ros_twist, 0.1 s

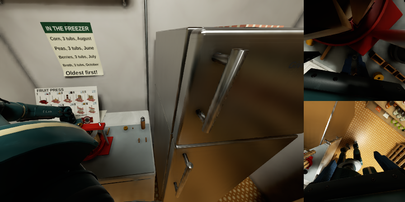R 282 -177 516, 0 1 -100, -9 -100 -1, 110. L 185 689 24, 0 0 -100, -91 43 0, 16. Base. Head 34 34. Camera 102 49 586, 69 47 -55, 56 -83 0

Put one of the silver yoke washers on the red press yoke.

right_twist: {linear: {x: 0.000, y: 0.000, z: 0.000}, angular: {x: 0.00, y: 0.00, z: 0.00}}
right_gripper: {position: 0.110}
left_twist: {linear: {x: 0.000, y: 0.000, z: 0.000}, angular: {x: 0.00, y: 0.00, z: 0.00}}
left_gripper: {position: 0.000}
cmd_vel: {linear: {x: 0.000, y: 0.000}, angular: {z: 0.00}}
head: {pan: 0.00, tilt: 0.00}
